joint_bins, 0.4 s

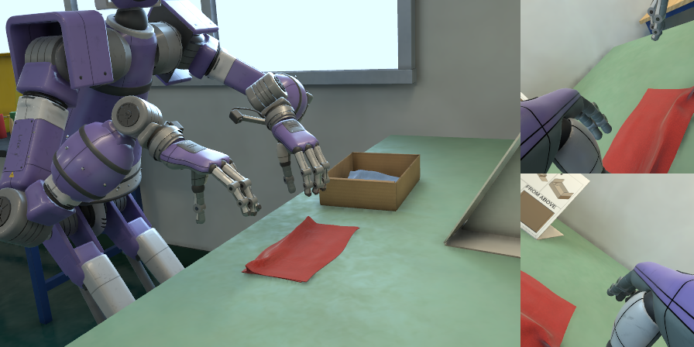R joints 27 33 -3 140 16 -82 27, 459 -228 921, 29 0 -96, 96 0 29, 96, tips 15 -12 123, 21 104 125, 4 106 126, -13 107 122. L joints 77 34 -66 122 27 -73 46, 485 -6 898, 15 -8 -98, -85 51 -17, 56, tips 15 -11 124, 21 -82 125, 4 -82 125, -13 -82 122. Torso joints 413. Base. Camera 988 -957 1228, -51 82 -27, 86 51 -8

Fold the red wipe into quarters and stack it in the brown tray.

128 136 143 125 146 130 124 255 128 128 128 128 128 128 128 128 128 128 128 128 144 124 123 101 179 159 69 150 128 128 128 128 128 128 128 128 128 128 128 128 128 128 128 128
